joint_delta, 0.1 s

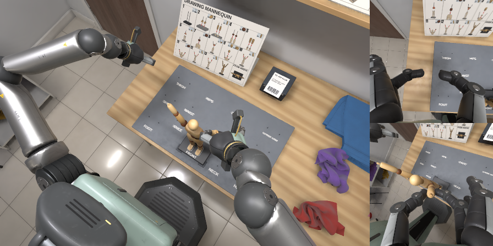R joints 145 54 -99 129 -58 31 -112, 429 -87 402, 31 50 -81, 51 -80 -30, 11, tips 0 -16 144, 23 78 145, 0 13 146, -23 79 144. L joints 137 59 -123 111 -69 2 -130, 597 342 263, 50 0 -87, 0 -100 0, 26, tips 0 23 129, 23 -100 132, 0 -21 131, -23 -103 129. Torso joints 649. Base. Camera 256 -161 1049, 22 25 -94, 55 -83 -9

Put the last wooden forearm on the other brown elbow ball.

R500500500500500500500502t500499500i500501500m500501500r500500500 L500500500500500500500501t500500500i500496496m500500500r500500500 B500500500
